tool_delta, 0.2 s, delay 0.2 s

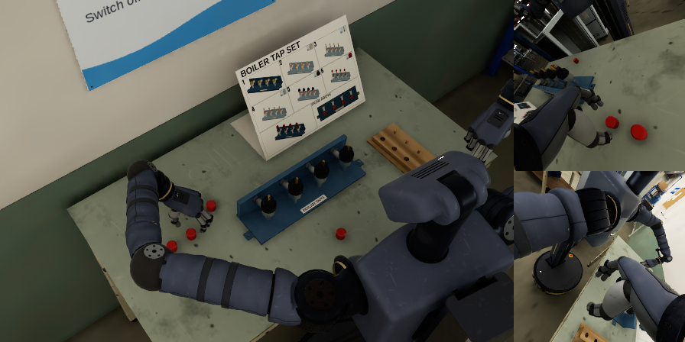R 552 1047 798, 0 100 0, -70 0 -71, 53, tips 15 13 124, 24 81 125, 6 81 125, -10 40 66, -22 39 60. L -176 1278 738, 0 100 0, -99 0 14, 53, tips 15 -13 125, 24 -81 126, 6 -81 125, -10 -40 66, -21 -39 60. Base. Camera 2139, 0 81 58, 100 0 0

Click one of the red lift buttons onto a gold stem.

R500499500500500500501t500500500i501500500m500500500r500500500l500500500 L501503513500500499499t501500500i500500500m500500500r500500500l500500500 B500500500
